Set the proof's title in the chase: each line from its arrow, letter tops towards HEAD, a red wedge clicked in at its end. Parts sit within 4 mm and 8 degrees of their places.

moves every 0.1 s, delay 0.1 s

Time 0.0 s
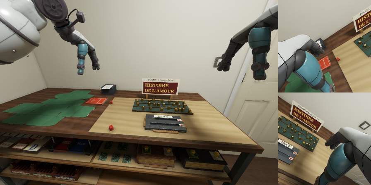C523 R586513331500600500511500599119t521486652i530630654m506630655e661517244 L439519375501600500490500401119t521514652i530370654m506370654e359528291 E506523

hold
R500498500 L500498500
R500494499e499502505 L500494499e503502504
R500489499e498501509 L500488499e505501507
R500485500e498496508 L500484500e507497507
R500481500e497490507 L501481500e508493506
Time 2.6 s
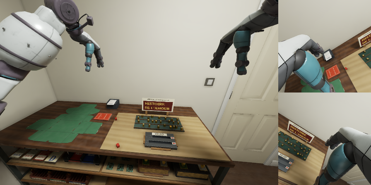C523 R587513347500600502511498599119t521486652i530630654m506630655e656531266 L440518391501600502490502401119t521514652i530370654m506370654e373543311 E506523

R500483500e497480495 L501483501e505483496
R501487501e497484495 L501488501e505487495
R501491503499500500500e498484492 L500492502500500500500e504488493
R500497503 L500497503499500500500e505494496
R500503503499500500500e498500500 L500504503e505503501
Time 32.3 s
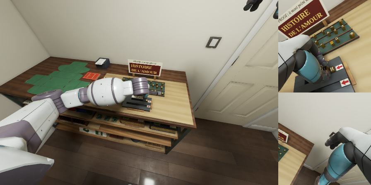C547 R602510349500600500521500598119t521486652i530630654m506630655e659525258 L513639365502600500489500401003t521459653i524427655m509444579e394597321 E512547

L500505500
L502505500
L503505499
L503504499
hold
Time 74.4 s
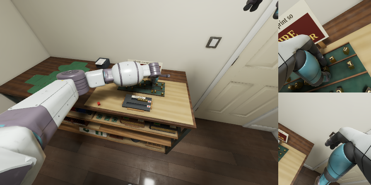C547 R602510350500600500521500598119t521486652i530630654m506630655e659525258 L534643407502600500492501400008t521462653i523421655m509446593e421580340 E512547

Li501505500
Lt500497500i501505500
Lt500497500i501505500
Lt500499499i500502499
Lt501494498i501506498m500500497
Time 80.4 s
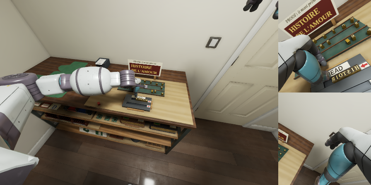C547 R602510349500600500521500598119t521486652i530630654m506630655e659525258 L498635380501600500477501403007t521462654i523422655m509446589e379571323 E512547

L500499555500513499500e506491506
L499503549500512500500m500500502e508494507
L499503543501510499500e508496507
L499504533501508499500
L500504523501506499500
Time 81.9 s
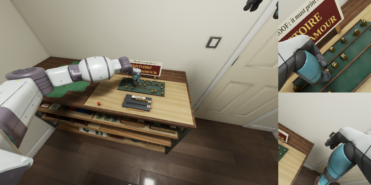C547 R602510349500600500521500598119t521486652i530630654m506630655e659525258 L498641411501600500455501411008t521462653i523422655m509446592e387571328 E512547

L499507499
L499503500
hold
hold
hold
Lt500496500i500504500
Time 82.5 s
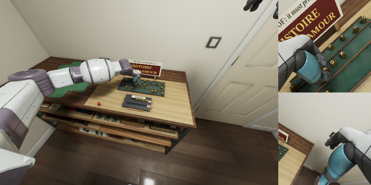C547 R602510349500600500521500598119t521486652i530630654m506630655e659525258 L498643412501600501455501411008t521462653i523422655m509446592e387572328 E512547

Lt500495500i500505500
Lt500495500i500506500
Lt500495500i501506500
Lt500495500i501506500
Lt501496499i501504499
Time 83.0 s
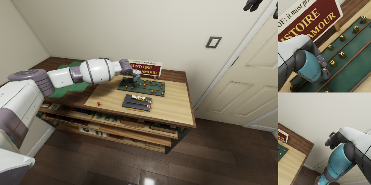C547 R602510349500600500521500598119t521486652i530630654m506630655e659525258 L498643412501600501455501411001t521458654i524427656m509446592e387572328 E512547

Lt501492497i501508497m500500497
Lt502488495i502512495m500501496
L500498500
L500493500t501487496i502512496m500500496
L500486500t501488497m500500496e498491501
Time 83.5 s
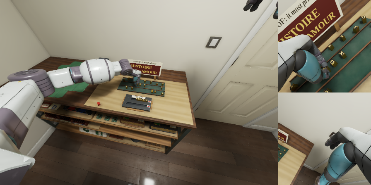C547 R602510349500600500521500598119t521486652i530630654m506630655e659525258 L498643411501600500455501411000t521456653i524428655m509446589e386571328 E512547

L500482500m500500496e498489502
L501483495500496500500t502488497m500500496
L502492486500488500500
L503496477500480500500i502513496m500500496
L504499468499472500500
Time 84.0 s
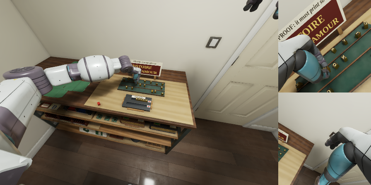C547 R602510349500600500521500598119t521486652i530630654m506630655e659525258 L498636408502600501466501406000t521456653i524428655m509446583e386570328 E512547

L504501467500471500500m500499497e510510503
L503502474500476501500
L502506484500485501500
L502514492
L501517498
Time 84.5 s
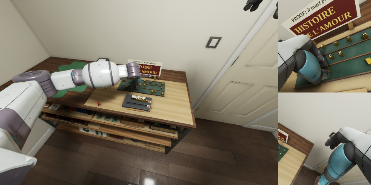C547 R602510349500600500521500598119t521486652i530630654m506630655e659525258 L499637395502600501505501400000t521456653i524428655m509445580e389575329 E512547

L499513500
L499509500
L500506500
L501504500
hold
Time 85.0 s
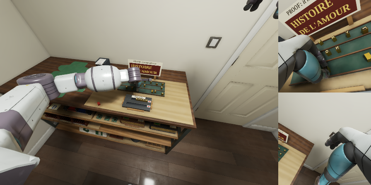C547 R602510349500600500521500598119t521486652i530630654m506630655e659525258 L500643395502600501505501400000t521456653i524428655m509445580e390578328 E512547

L500500500
hold
hold
Lt501494498i501506498
Lt501500500i500501500
Lt500501500i500499500
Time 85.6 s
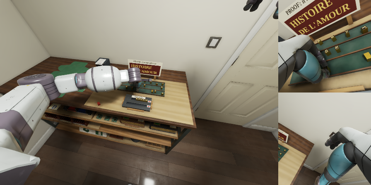C547 R602510349500600500521500598119t521486652i530630654m506630655e659525258 L500643395502600501505501400000t521457653i524428655m509445580e390578328 E512547

hold
Lt500501500i500499500
Li500499500
Lt500505500i499495500m500500501
Lt500507500i499493499m500501506
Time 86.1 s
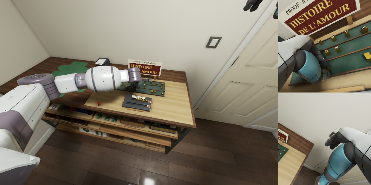C547 R602510349500600500521500598119t521486652i530630654m506630655e659525258 L500643395502600501505501400004t521459653i524425655m509445580e390578328 E512547

Lt500505500i499495500m500501505
Li500498500m500503506
Lt501500500m500500507
hold
L500498500m499498505
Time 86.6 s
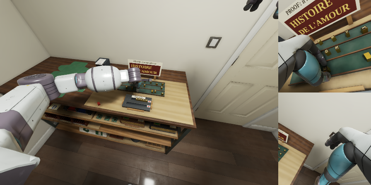C547 R602510349500600500521500598119t521486652i530630654m506630655e659525258 L500643395502600501505501400010t521464653i523420655m509447590e390578328 E512547

L500495500
L500489500m500500502
L500485500m500500501e499490503
L500486500500503500500
L499492499500510500500
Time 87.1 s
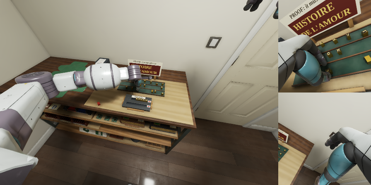C547 R602510349500600500521500598119t521486652i530630654m506630655e659525258 L500638395502600501503501400010t522464653i523420655m508446593e389574329 E512547

L498498499499520500500
L497499499499530500500
L496499498500536500500e475484488
L496499498500539499500e478482490
L497499499500538499500e483483493
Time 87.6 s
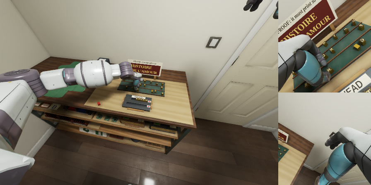C547 R602510349500600500521500598119t521486652i530630654m506630655e659525258 L499637394500600501450501413010t522464653i523420655m508446593e379568324 E512547

L498500499499535499500
L498499499499532499500e495482500
L497499499499531499500
L497499499499530499500
L498502498499529499500
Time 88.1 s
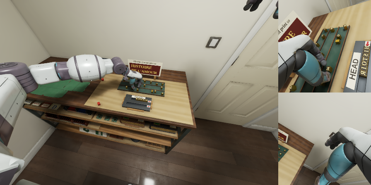C547 R602510350500600500521500598119t521486652i530630654m506630655e659525258 L497637393500600500410500457010t522464653i523420655m508446593e377561325 E512547

L499501499499528499500
L499501500499524499500
L499501500499518500500e509503506
L500501499500511500500
hold
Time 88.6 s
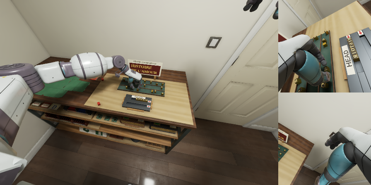C547 R602510349500600500521500598119t521486652i530630654m506630655e659525258 L497637392501600500400501494010t522464653i523420655m508446593e381564327 E512547

hold
hold
hold
L506504504499502501500
L511507508499503501500
